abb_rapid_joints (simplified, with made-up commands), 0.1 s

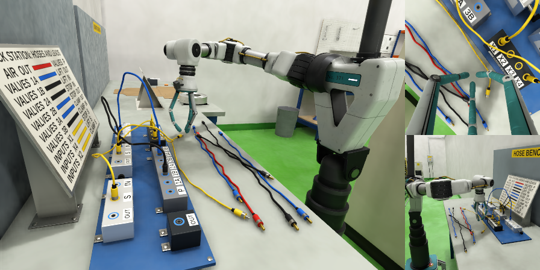R joints 118 66 -111 106 -79 83 -75, 497 -279 70, 4 9 -100, 38 -92 -7, 20, tips 0 -16 200, 15 8 200, -14 8 200. Torso joints 275. Base. Camera 682 523 354, -29 -89 -35, -96 29 6
MoveAbsJ [118.2,66.5,-110.9,105.7,-79.2,82.8,-74.8], v10, fine, tool0;
g_MoveTo 20.0;
Set_thumb [0.0,-15.9,200.0];
Set_index [14.8,8.1,199.6];
Set_middle [-14.1,8.3,199.7];
Set_torso [274.9];
Set_base [0.0,0.0,0.0];

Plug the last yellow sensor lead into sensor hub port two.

MoveAbsJ [121.0,63.1,-109.1,100.9,-77.4,89.3,-76.0], v200, fine, tool0;
g_MoveTo 9.8;
Set_thumb [0.0,-9.9,200.0];
Set_index [9.8,6.1,199.6];
Set_middle [-9.1,5.3,199.7];
Set_base [0.2,0.1,0.0];
